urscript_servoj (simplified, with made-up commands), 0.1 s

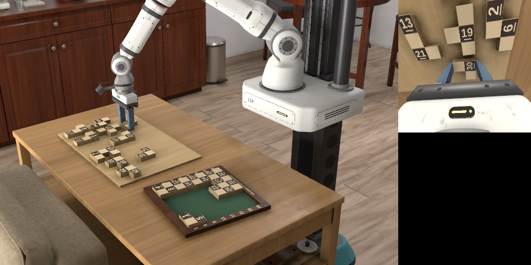R joints 33 50 97 0 33 -31, 529 -309 30, 0 0 -100, -5 -100 0, 54. Torso joints 562. Base. Camera 1389 1277 835, -54 -72 -43, -80 60 -2
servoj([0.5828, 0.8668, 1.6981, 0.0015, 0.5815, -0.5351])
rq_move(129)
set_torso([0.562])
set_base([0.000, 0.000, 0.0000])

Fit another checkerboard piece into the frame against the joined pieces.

servoj([0.5826, 0.8536, 1.7008, 0.0014, 0.5919, -0.5349])
rq_move(150)
